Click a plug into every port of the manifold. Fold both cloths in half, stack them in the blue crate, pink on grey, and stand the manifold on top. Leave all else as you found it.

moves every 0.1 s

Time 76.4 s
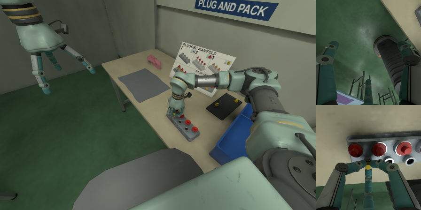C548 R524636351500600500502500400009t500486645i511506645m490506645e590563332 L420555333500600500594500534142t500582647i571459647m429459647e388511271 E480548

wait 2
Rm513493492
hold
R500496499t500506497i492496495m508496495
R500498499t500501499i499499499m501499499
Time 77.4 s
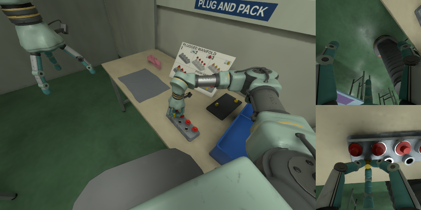C548 R524635352500600500502500400015t500483646i513507645m487507645e590563332 L420555333500600500594500534142t500582647i571459647m429459647e388511271 E480548

R510476502t500488501i512507501m488507501
R526478509m489506501
R543487515t500493501i508505501
R553494519
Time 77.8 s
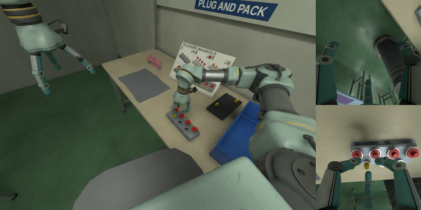C548 R532628355500600500502500400040t500471647i524514646m476514646e597559329 L420555333500600500594500534142t500582647i571459647m429459647e388511271 E480548

R557497521m498501500
R558499521i501501500
R558499521e524492481
R557499521e519495483
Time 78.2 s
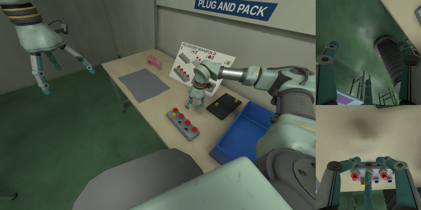C548 R553628363499600500502500400043t500470647i525515646m474515646e609556320 L420555333500600500594500534142t500582647i571459647m429459647e388511271 E480548

R557499521e515498486
R556502521e513500487
R556507521
R555511520
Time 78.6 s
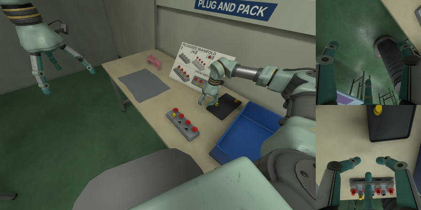C548 R575629372499600500502500400043t500470647i526515646m474515646e615556314 L420555333500600500594500534142t500582647i571459647m429459647e388511271 E480548

R555514520500499499500
R553517519
R548518517
R539515514
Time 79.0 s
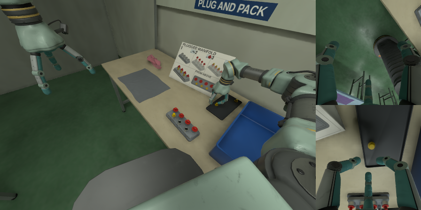C548 R595636379500600499502499400043t500470647i526515646m474515646e615558314 L420555333500600500594500534142t500582647i571459647m429459647e387511271 E480548

R528510510
R515504505
hold
hold
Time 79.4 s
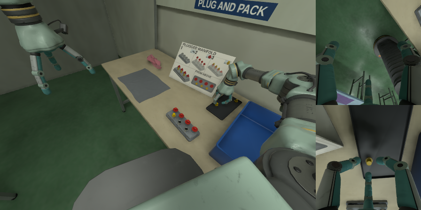C548 R603639382500600500503500400043t500470647i526515646m474515646e613560315 L420555333500600500594500534142t500582647i571459647m429459647e387511271 E480548

hold
R498505497500501500500t500507500i495497500m505497500
R498511496t500513500i490494500m510494500
R498513496t500513500i490494500
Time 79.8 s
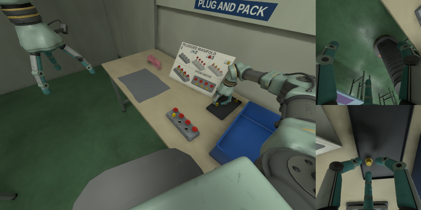C548 R603641382500600500502500400034t500476647i522513647m478513647e613561315 L420555333500600500594500534142t500582647i571459647m429459647e387511271 E480548

R499510497t500506500i490494500m510494500
R499505498t500505500i495497500m504498500
Ri496498500m504498500
Rt500505498i496497498m504498498
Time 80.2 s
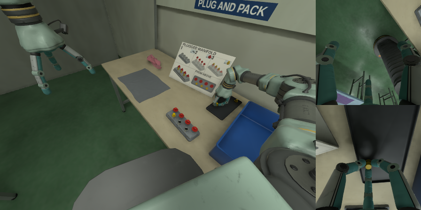C548 R602644381500600500502500400016t500484647i514508647m486508647e613562315 L420555333500600500594500534142t500582647i571459647m429459647e387511271 E480548

Rt500501500i499499500m502499500
Rt500504498i496497498m504498498
R499496498t500504498i495497497m505497498
R499485499m504498498
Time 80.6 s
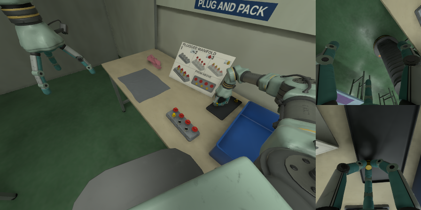C548 R602644381500600500502500400011t500487646i512507646m488507646e613562315 L420555333500600500594500534142t500582647i571459647m429459647e387511271 E480548

R499472498t500503499i496498498m503498499
R495458496
R489452492m504498498
R476457485m504498498
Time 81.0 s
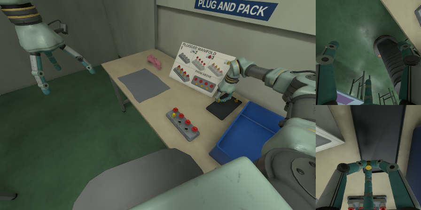C548 R601631380500600500502500400011t500487646i512507646m488507646e616557313 L420555333500600500594500534142t500582647i571459647m429459647e387511271 E480548

R464469478m503498498
R454483473500500500500
R451493471i497498499
R450498470
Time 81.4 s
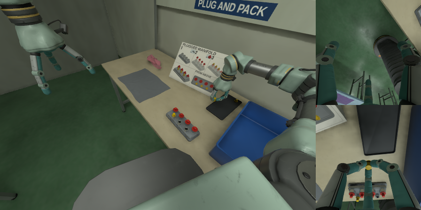C548 R586623372500600500502500400011t500487646i512507646m488507646e619554310 L420555333500600500594500534142t500582647i571459647m429459647e387511271 E480548

R449499470e495499507
R449498470t500502499m502499499e492498510
R449498470e489500512
R449499469i498499499e486500516
